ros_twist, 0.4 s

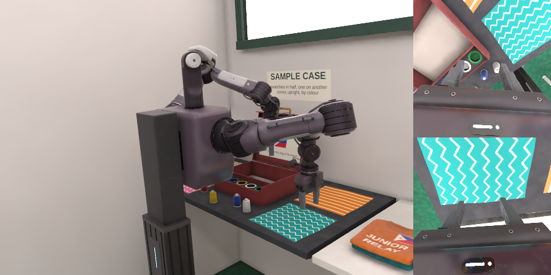R 369 -267 99, 0 0 -100, 100 -5 0, 65. L 440 -13 253, 0 0 -100, -73 -68 0, 66. Base. Camera -653 -1048 653, 57 79 -21, 80 -60 -8

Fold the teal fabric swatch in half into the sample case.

right_twist: {linear: {x: 0.000, y: 0.000, z: -0.033}, angular: {x: 0.00, y: 0.00, z: 0.00}}
right_gripper: {position: 0.065}
left_twist: {linear: {x: -0.050, y: -0.065, z: -0.152}, angular: {x: -0.01, y: 0.00, z: -0.61}}
left_gripper: {position: 0.066}
cmd_vel: {linear: {x: 0.000, y: 0.000}, angular: {z: 0.000}}
